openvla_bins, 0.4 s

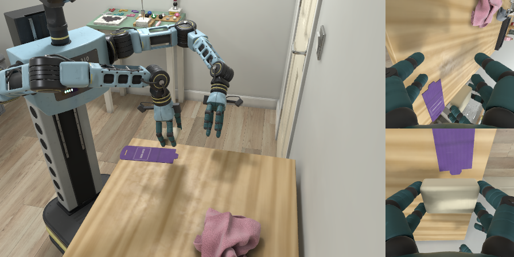R -73 22 1173, 17 81 57, 19 -59 78, 70, tips 19 -43 131, 19 44 131, -19 44 132, -19 -43 131. L 69 5 1199, -17 95 -26, -13 -28 -95, 70, tips 19 43 131, 19 -44 131, -19 -43 131, -19 43 132. Base. Camera 815, 0 -81 -59

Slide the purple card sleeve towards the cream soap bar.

125 126 128 128 128 128 127 128 128 128 128 128 128 128 128 128 128 128 128 125 126 127 128 128 128 159 128 128 128 128 128 128 128 128 128 128 128 128 71 96 128
